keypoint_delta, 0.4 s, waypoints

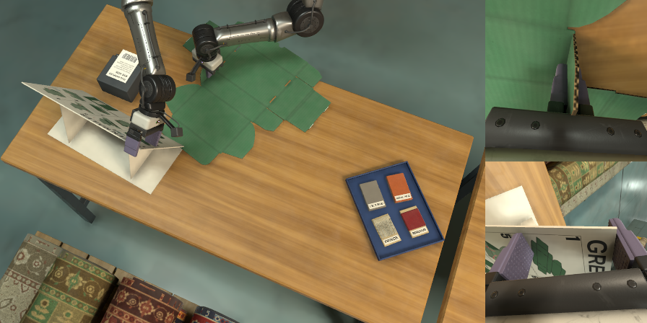R -297 1226 573, -33 72 -61, -36 -70 -62, 94. L -133 1424 946, 0 100 -1, -75 1 66, 3. Base. Camera 1449, -1 92 39, 100 1 0

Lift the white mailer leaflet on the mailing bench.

R502523515493496494500491496 L495508497502500499495500505 B500500500
